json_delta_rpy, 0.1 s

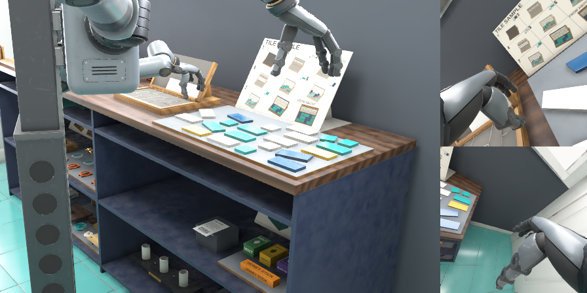R 431 -387 333, 0 -1 -100, 100 0 0, 96, tips 17 -13 122, 29 106 123, 6 107 125, -18 107 121. L 411 509 83, 23 19 -96, -84 -45 -29, 56, tips 17 -10 124, 27 -83 125, 6 -83 125, -13 -40 67. Base. Camera -33 -1364 528, 27 91 -33, 96 -28 3

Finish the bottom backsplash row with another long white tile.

{"left": {"position": {"x": 3.0, "y": -9.8, "z": -1.7}, "rotation": {"roll": -1.0, "pitch": 1.6, "yaw": -3.5}}}
